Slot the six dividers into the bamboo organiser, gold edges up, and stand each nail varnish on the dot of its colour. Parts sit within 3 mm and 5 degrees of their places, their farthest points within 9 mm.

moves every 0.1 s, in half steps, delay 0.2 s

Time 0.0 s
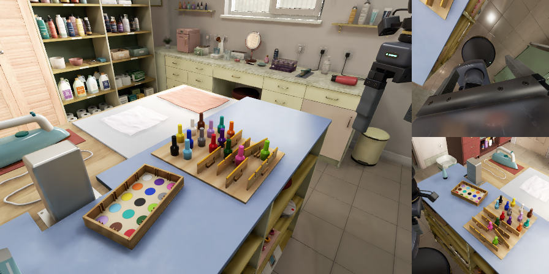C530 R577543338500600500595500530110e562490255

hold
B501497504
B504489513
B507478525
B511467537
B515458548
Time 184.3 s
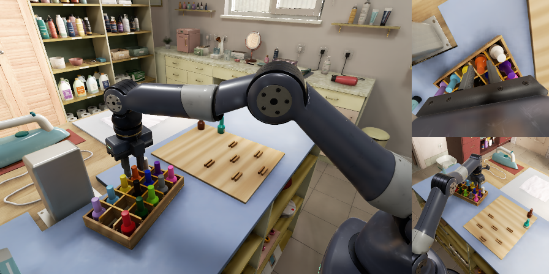C530 R449606380495600506568499573030e532533350

hold
R505498502
hold
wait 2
R503480501
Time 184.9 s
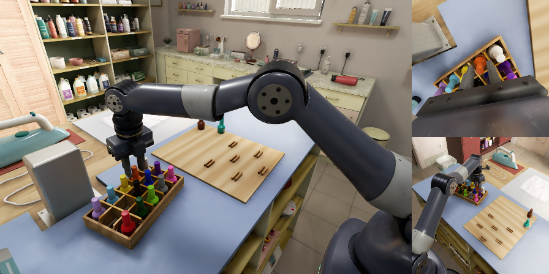C530 R450606380495600506568499573030e532532350

R505460502
R511444513
R518440528501500502500
R532458557501500504500
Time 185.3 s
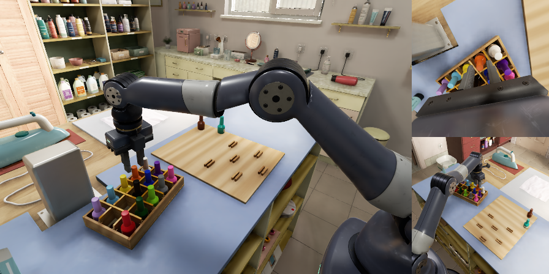C530 R450601381495600506568499573030e533531350

R543478582505500507500
R551492599506502506500
R553496598507500508500
R554498600507500508500
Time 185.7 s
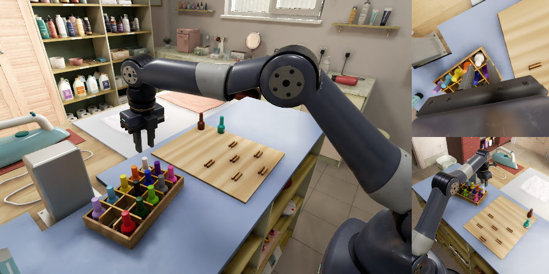C530 R457593395491599508569500573030e538526355

R552498601509500507500
R550498601510500509500
R551498599510500509500
R554498600510500509500
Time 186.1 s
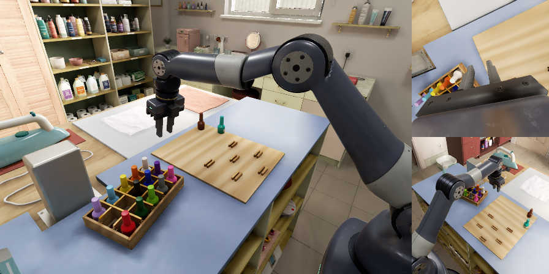C530 R468593417485598514569500573030e546522363

R551498599510500509500
R549498599510500509500
R550500601510500511500
R552502601510500511500
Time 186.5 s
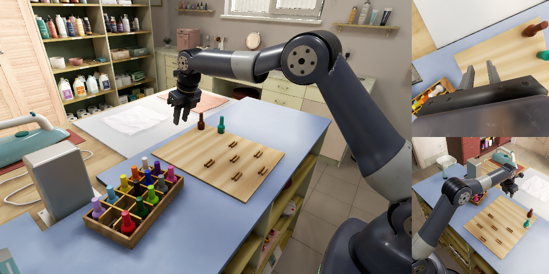C530 R479593439478596520569500573030e553521371

R552502601510500509500
R550504595507502508500
R547510587
R536512566503500501500
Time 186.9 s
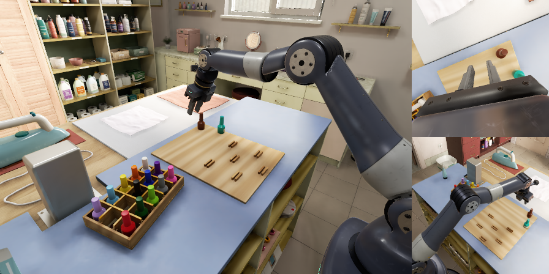C530 R490594462471592526568500573030e559524380

R522514539
R511508513
R505502502
hold
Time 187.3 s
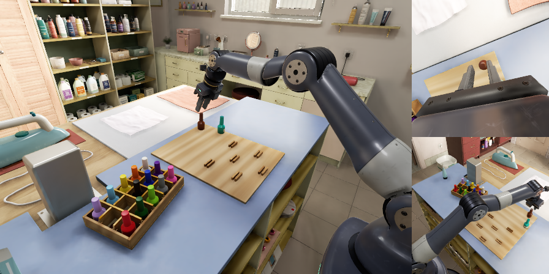C530 R496597474470591527569500573030e562531388

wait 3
R499498498
R499498496
hold
hold
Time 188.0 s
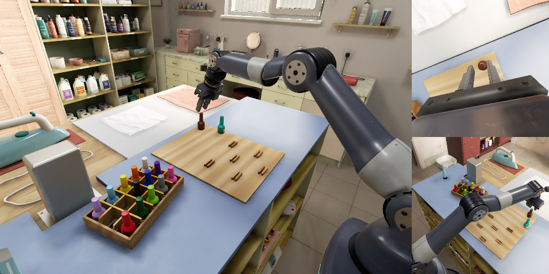C530 R496597474470591528569500573030e562532389

hold
R502506499
R501516502
R501528502
R501534502
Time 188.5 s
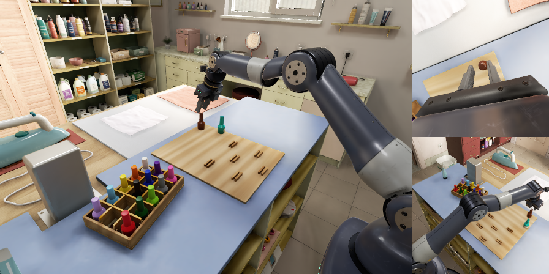C530 R496598474470591528569500573030e562532389

R502532499
R502522499
R501508497
hold
